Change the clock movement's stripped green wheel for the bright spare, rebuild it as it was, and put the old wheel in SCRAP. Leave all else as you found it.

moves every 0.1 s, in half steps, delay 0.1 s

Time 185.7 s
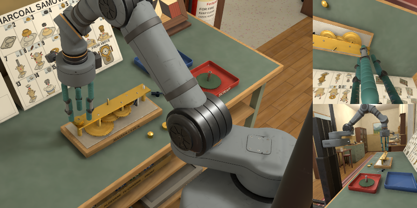C542 R460722482500600500525500403041e492612449

R584502522500452500500
R599516525500452500500
R603524525498452499500
R602530527498452499500
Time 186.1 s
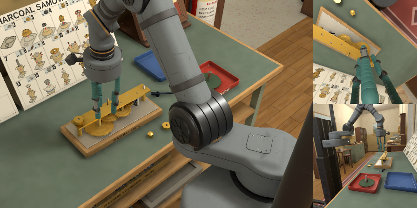C542 R483726488500600500561500421041e503607455

R600532526500452500500
R600534526500454500500
R599538525501454498500
R597540524499452497500
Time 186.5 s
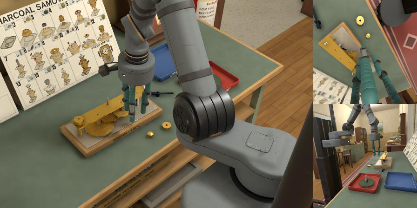C542 R502733493499600500583501444041e514608466

R590540524499452497500
R578536520500452500500
R562530515500452500500
R541524511501452498500
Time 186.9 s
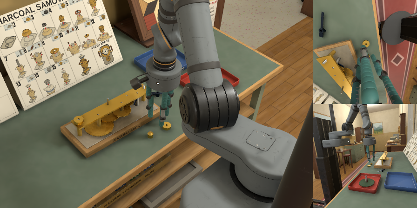C542 R519740498499600500597500477041e524612477

R524518507501454498500
R511510502500472500500
hold
hold
